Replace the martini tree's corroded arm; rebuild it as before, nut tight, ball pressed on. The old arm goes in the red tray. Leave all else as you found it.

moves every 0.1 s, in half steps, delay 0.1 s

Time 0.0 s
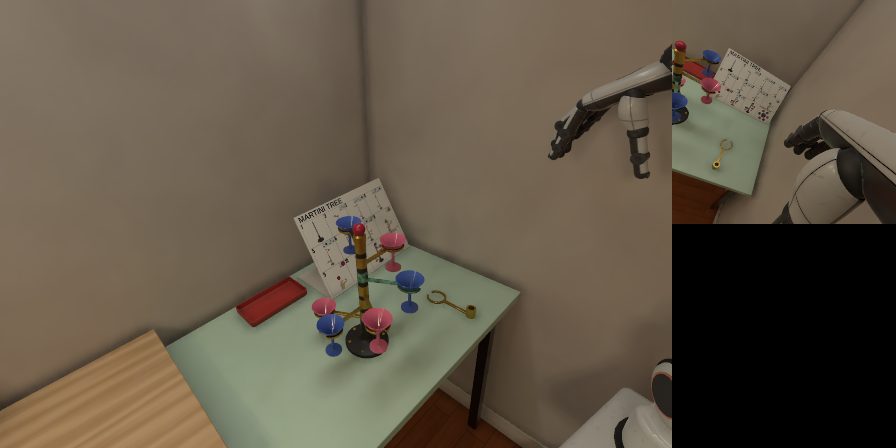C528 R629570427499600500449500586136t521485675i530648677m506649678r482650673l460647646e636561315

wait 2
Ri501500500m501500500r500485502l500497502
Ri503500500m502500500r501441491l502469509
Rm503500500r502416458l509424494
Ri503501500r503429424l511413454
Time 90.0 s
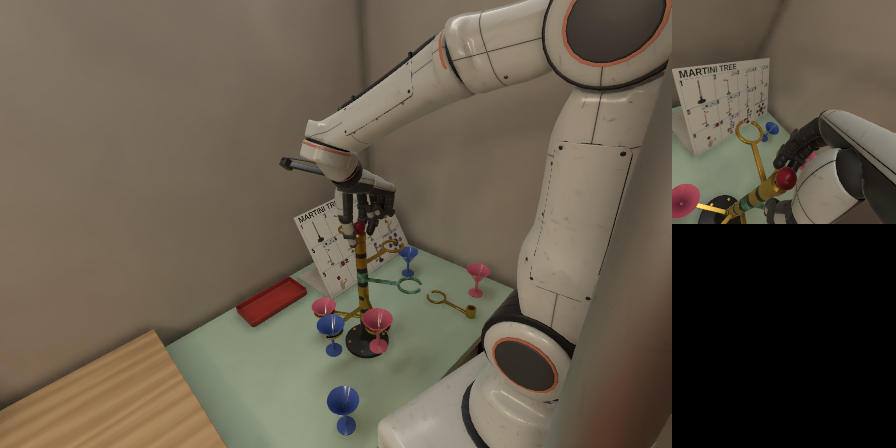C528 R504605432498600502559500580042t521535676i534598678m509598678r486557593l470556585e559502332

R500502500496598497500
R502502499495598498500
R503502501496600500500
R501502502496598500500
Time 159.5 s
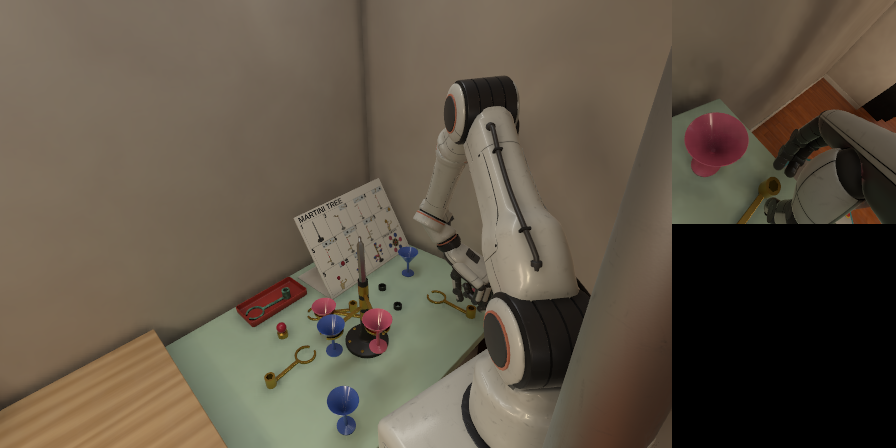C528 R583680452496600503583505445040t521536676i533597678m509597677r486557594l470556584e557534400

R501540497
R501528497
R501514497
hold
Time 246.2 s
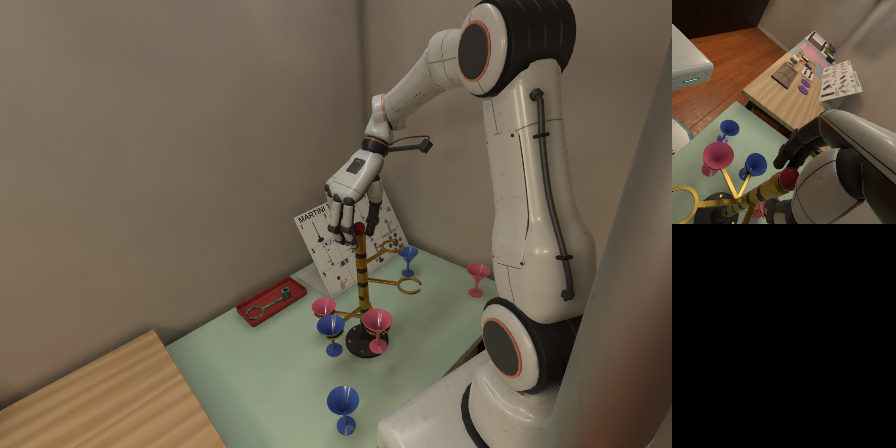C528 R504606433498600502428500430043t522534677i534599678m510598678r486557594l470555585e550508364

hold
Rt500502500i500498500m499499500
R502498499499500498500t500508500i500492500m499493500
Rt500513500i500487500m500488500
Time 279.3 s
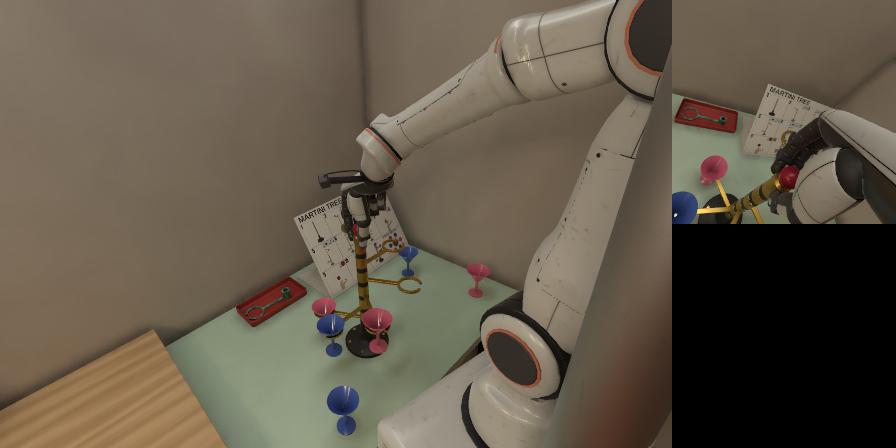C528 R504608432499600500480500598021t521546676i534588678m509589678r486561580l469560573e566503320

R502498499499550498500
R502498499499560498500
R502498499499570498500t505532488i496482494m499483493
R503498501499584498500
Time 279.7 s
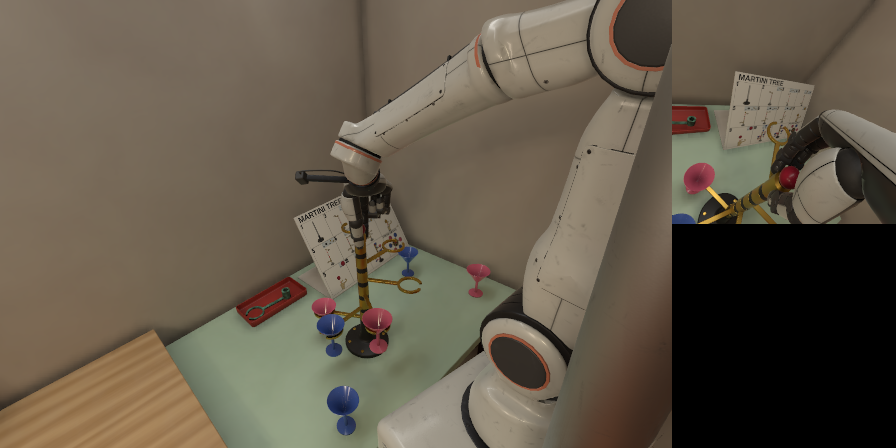C528 R504608432499600500516500599021t521546676i534588678m509589678r486561580l469560573e564502325

R503498501499594498500
R502498499499600498500
R504498498497604499500
R504498500496604500500
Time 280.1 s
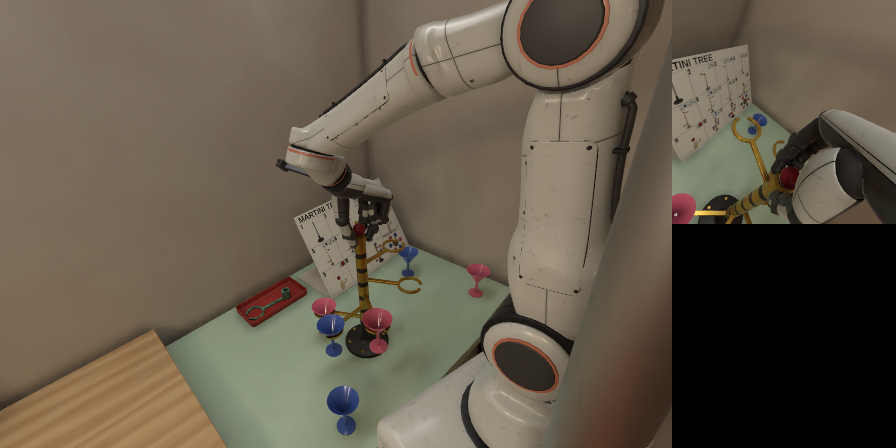C528 R504608433499600502574499567021t518546676i534587678m509590678r486561580l469560573e551502339

R505498497496602500500t509533488i497484494
R505498497497604499500
R504498496497602499500
R504498496496602502500t515534488m498482492
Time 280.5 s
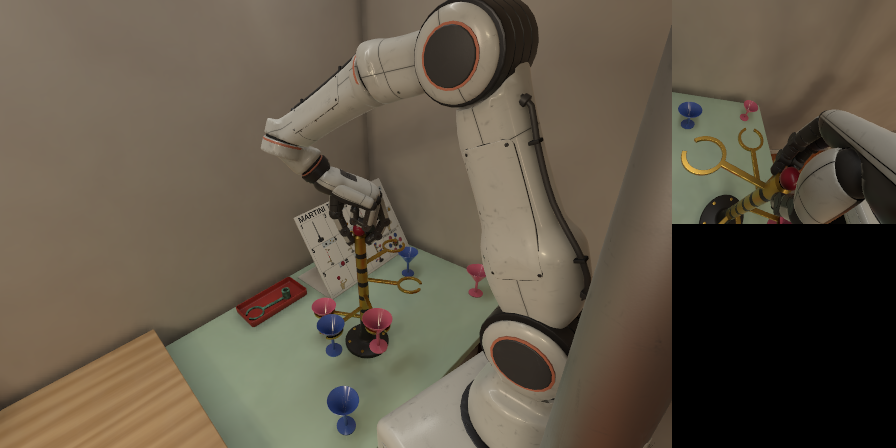C528 R504608433500600502600500495021t514546676i534585677m509590678r486561580l469560573e536508357

R504498496496596502500
R502498495496562502500t517534488
hold
R503498496499504503500t518534487i496484494m500485493
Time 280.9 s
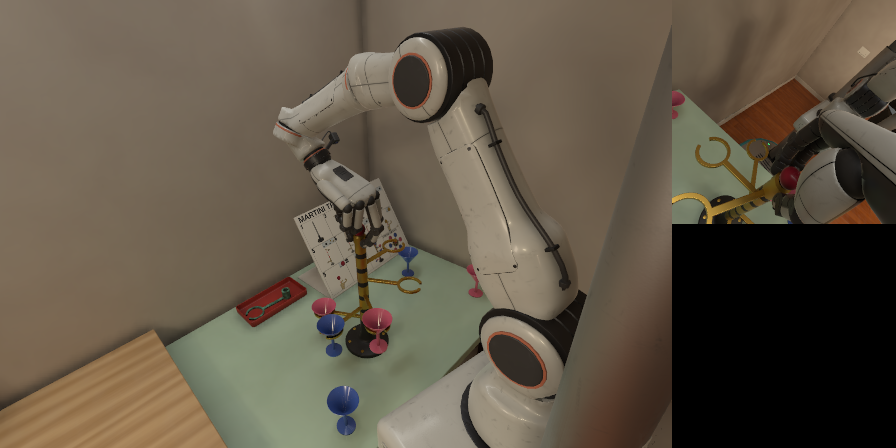C528 R504608433501600500578499437020t513546675i535586678m508588677r486561580l469560573e532515369

hold
Rt514526492i497487496m500489496
Rt505509498i499495499m500496499
Rt500499500i500501500m499500500
Rt500499500m500501500
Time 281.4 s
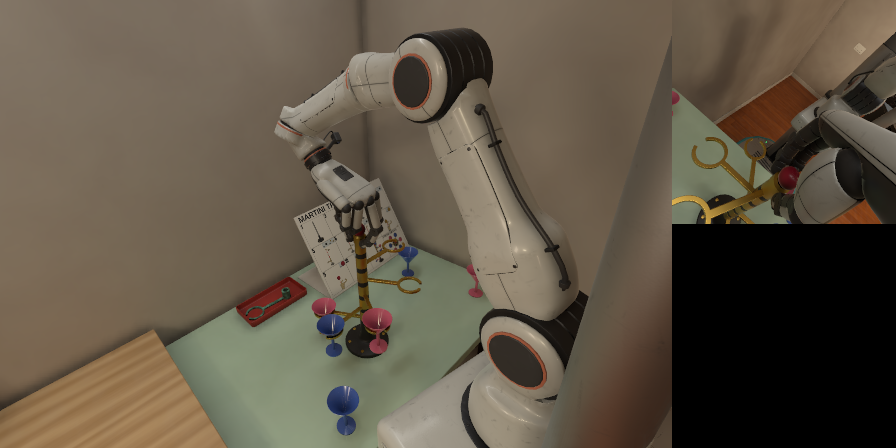C528 R504608433501600500577500436021t514545676i535587678m508588677r486561580l469560573e532515369

Rt501499500i500502500m500502500
Rt501499500i500502500m500503500
Rt502494500i500506500m500506500r500499502l500499502
Rt505490500i499510500m500509500r501496504l500500504
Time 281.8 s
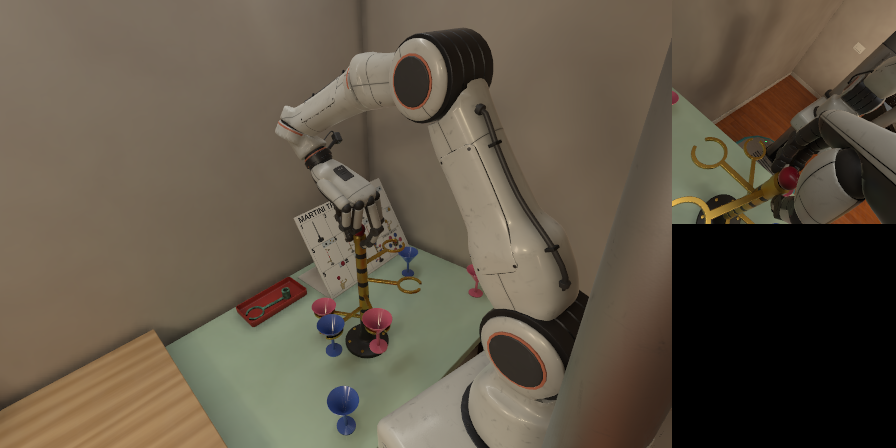C528 R504608433500600500577500436026t514543676i535589678m508590678r486561580l469560573e532515369

Rt506492500i499507500m501506500r500497509l500498505
Rt505496500r500500506l501497508
R504494498500498500500r500500505
R504478498500492500500r500500503l501499503
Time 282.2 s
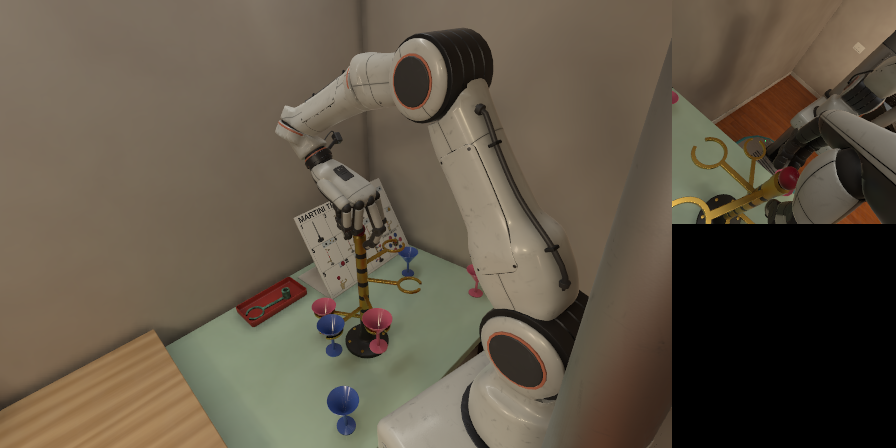C528 R504608433500600500577500436043t520534676i534598678m509598678r486557587l469557578e532515370

R501458497500484500500t501501500r500500503l501500502
R499442498500478500500r500500503l501500502
R497440499500474500500r500500503
R488454504500472500500l500499502
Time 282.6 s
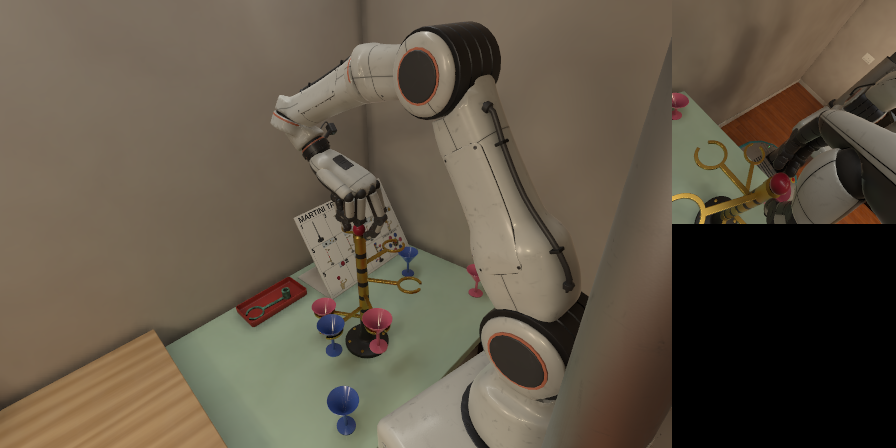C528 R504600433500600500583500444042t521535676i534598678m509598678r486558591l470556583e533513366

R477470507500474500500r500500502
R471490510499478498500
R473504509499482498500
R483510506
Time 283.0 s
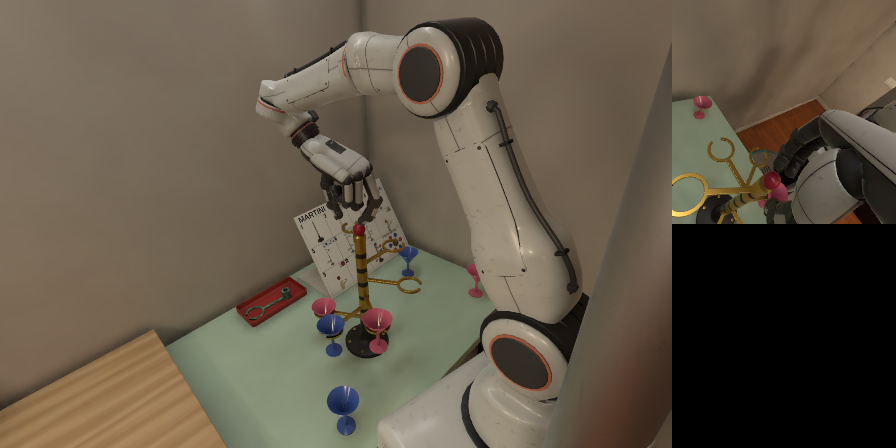C528 R499593434500600500592500461042t521535676i534598678m509598678r486557594l469555585e532512364

R496512502503496501500
R504514498
R503514496501500502500t500500501m500501501
R501514497
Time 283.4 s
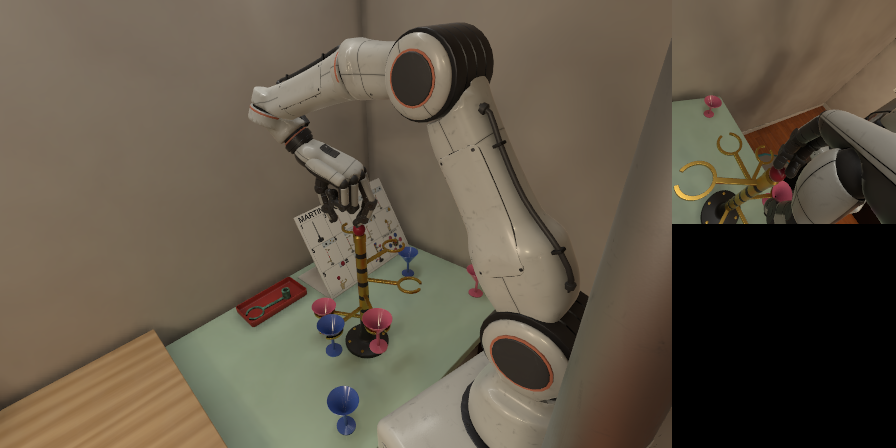C528 R497595435500600501594500466041t521535676i534597678m509597677r486557594l469555585e530513365

Ri499501501
R501514497m501503502
Ri499502501m501504502
R501510497t500498500i499504501m501507502
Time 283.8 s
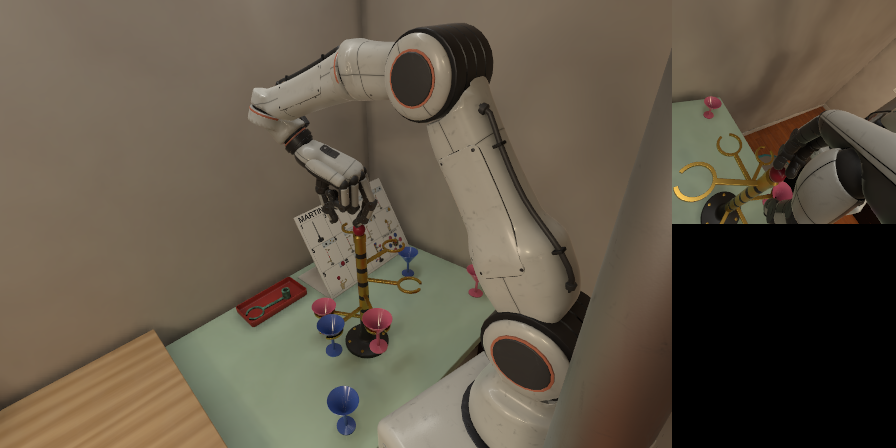C528 R497595435501600501594499466040t521535677i534597678m508596677r486557594l469555585e530513365

R501492497t500492500i499511501m501514502
R500474496t500487500i498519500m501522502
R502466490t500483500i499521499m501527500
R502474481501498502500i500511499m500511499
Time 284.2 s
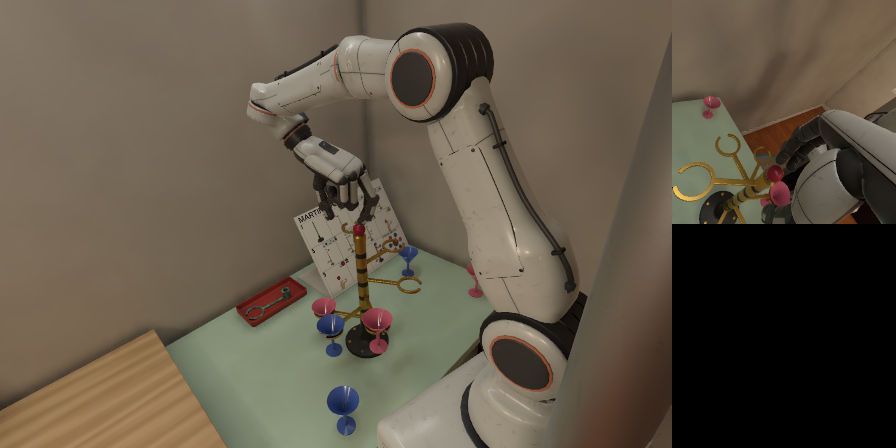C528 R497592434500600500594500466066t521525677i533612678m509613679r486557594l469555585e530513364

R497504466500496500500i501502500m499500499
R493528450500494500500m499494500
R492548435500492500500
R491554424500490500500
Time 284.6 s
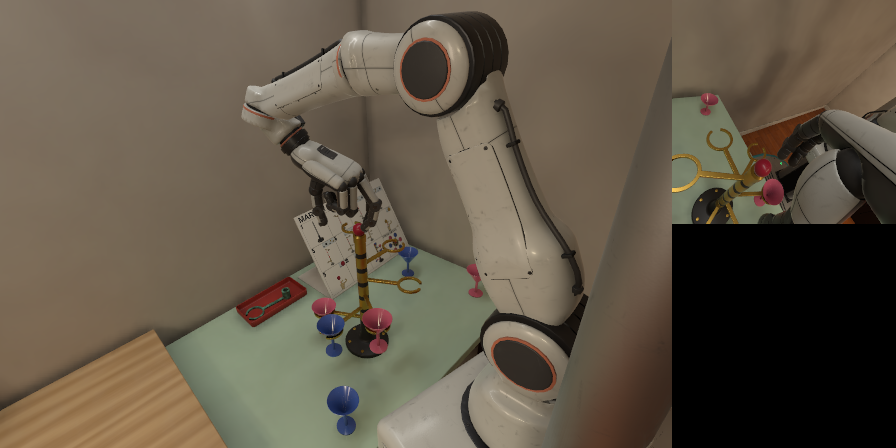C528 R495595426500600500595500469081t521515677i533617678m509618678r486557594l469555585e532511360

R491558422498490501500
R490560420498490501500
R491562422497490499500
R491562424497488499500
